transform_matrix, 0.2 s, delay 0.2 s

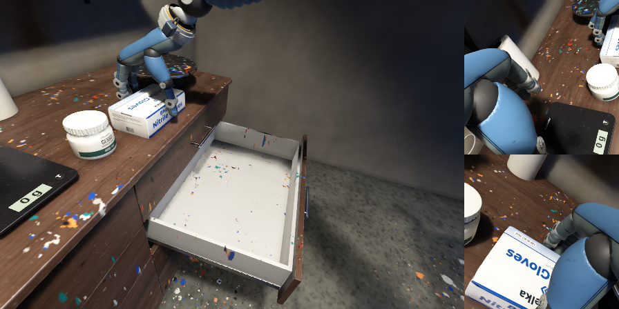R 873 50 933, -1 0 -100, 71 70 -1, 137, tips 27 -6 198, 37 156 200, 7 157 199, -22 157 194. L 619 371 1114, 0 0 -100, -100 0 0, 154, tips 27 17 196, 37 -167 198, 7 -168 200, -22 -169 194. Camera 247 130 1235, 66 -42 -62, -46 -88 11
right matrix: -0.705 0.710 -0.006 0.873 0.710 0.705 -0.004 0.050 0.001 -0.006 -1.000 0.933; gripper: 0.137; thumb: 0.027 -0.006 0.198; index: 0.037 0.156 0.200; middle: 0.007 0.157 0.199; ring: -0.022 0.157 0.194
left matrix: -0.001 -1.000 -0.002 0.619 -1.000 0.001 0.000 0.371 0.000 0.002 -1.000 1.114; gripper: 0.154; thumb: 0.027 0.017 0.196; index: 0.037 -0.167 0.198; middle: 0.007 -0.168 0.200; ring: -0.022 -0.169 0.194

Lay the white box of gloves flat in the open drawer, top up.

right matrix: -0.705 0.709 -0.001 0.873 0.709 0.705 -0.004 0.050 -0.002 -0.004 -1.000 0.928; gripper: 0.127; thumb: 0.027 0.003 0.200; index: 0.037 0.151 0.201; middle: 0.007 0.153 0.199; ring: -0.022 0.151 0.194
left matrix: 0.000 -1.000 -0.002 0.619 -1.000 0.000 0.000 0.371 0.000 0.002 -1.000 1.114; thumb: 0.026 0.017 0.196
